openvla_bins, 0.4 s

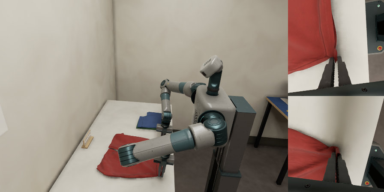R 150 389 1640, -11 90 42, 99 14 -5, 3. L 114 533 1330, -11 90 43, 99 14 -5, 10. Base. Camera 1869, 3 -91 -42

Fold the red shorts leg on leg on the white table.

130 129 129 128 129 127 2 131 129 128 128 128 127 12 128 128 128
